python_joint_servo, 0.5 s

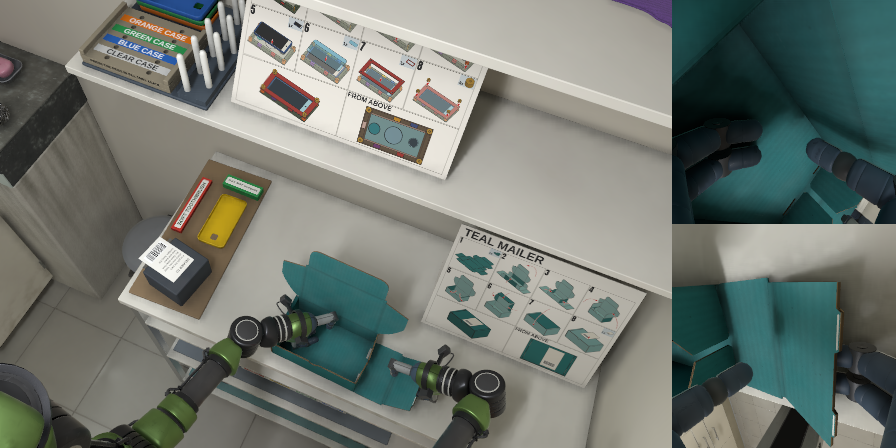R joints 19 15 66 64 -101 75, 529 -205 33, 2 45 -89, -4 -89 -45, 48, tips 0 -33 129, 12 32 131, -12 32 131. L joints -11 0 78 82 -35 89, 567 15 24, 41 -42 -81, 55 -59 59, 33, tips 0 26 129, 12 -25 131, -12 -25 131. Torso joints 721. Base. Camera 100 -142 1407, 48 15 -87, 39 -92 5
right.servo_j([0.323, 0.264, 1.146, 1.119, -1.758, 1.306])
right.gripper.move(0.048)
right.move_thumb(0.000, -0.033, 0.129)
right.move_index(0.012, 0.032, 0.131)
right.move_middle(-0.012, 0.032, 0.131)
left.servo_j([-0.191, 0.000, 1.368, 1.432, -0.609, 1.561])
left.gripper.move(0.033)
left.move_thumb(0.000, 0.026, 0.129)
left.move_index(0.012, -0.025, 0.131)
left.move_middle(-0.012, -0.025, 0.131)
torso.move(0.721)
base.move(0.000, 0.000, 0.000)

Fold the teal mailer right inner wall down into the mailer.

right.servo_j([0.266, 0.122, 1.512, 1.218, -1.729, 1.370])
right.move_thumb(0.000, -0.033, 0.130)
right.move_middle(-0.012, 0.031, 0.130)
left.servo_j([-0.184, 0.009, 1.308, 1.557, -0.624, 1.427])
left.gripper.move(0.038)
left.move_index(0.012, -0.029, 0.133)
left.move_middle(-0.012, -0.029, 0.133)
torso.move(0.720)
